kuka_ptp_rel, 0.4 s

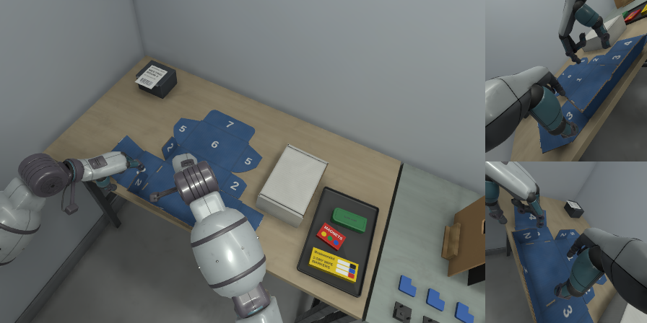R joints 50 22 -50 105 35 -75 16, 652 67 128, 1 1 -100, 76 64 2, 53, tips 22 8 153, 21 108 155, 9 54 93. L joints 10 24 0 123 32 -64 -13, 598 250 106, 30 -1 -96, -86 43 -27, 54, tips 22 -7 153, 21 -109 155, 8 -54 93. Torso joints 543. Base. Camera 284 -232 987, 52 18 -84, 45 -89 8

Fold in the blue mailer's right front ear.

R: PTP_REL {A1 -5.06, A2 3.10, A3 0.72, A4 8.19, A5 -8.66, A6 -1.76, A7 7.78}
R: GRIP(42.4)
R: SET_thumb({thumb_x 0.3, thumb_y 8.0, thumb_z -6.9})
R: SET_index({index_x 0.1, index_y -8.2, index_z -7.0})
L: PTP_REL {A1 10.66, A2 1.74, A3 -5.70, A4 -4.92, A5 6.09, A6 -12.15, A7 0.61}
L: GRIP(53.9)
SET_base({forward 0.0, left 0.1, turn_left 0.00})
